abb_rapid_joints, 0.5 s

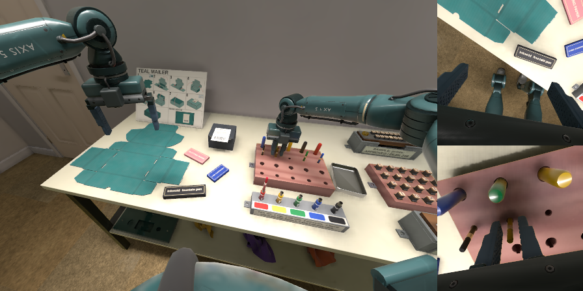R joints 97 45 -116 71 -78 72 -134, 551 -342 72, 0 0 -100, -39 -92 0, 23. L joints 108 30 -92 83 -75 99 -126, 506 139 281, 0 0 -100, 0 -100 0, 110. Torso joints 336. Base. Camera 113 -16 514, 76 -14 -64, -19 -98 0
T_ROB_R: MoveAbsJ [96.8,45.3,-115.8,71.5,-78.4,71.9,-133.9], vmax, fine, tool0;
T_ROB_R: g_MoveTo 22.9;
T_ROB_L: MoveAbsJ [108.0,29.8,-91.7,82.6,-75.4,99.1,-126.2], vmax, fine, tool0;
T_ROB_L: g_MoveTo 110.0;
Set_torso [335.6];
Set_base [0.0,0.0,0.0];

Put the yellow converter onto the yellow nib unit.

T_ROB_R: MoveAbsJ [96.5,45.2,-115.8,71.5,-78.6,71.5,-133.8], vmax, fine, tool0;
T_ROB_R: g_MoveTo 0.0;
Set_base [-0.1,-0.1,0.0];
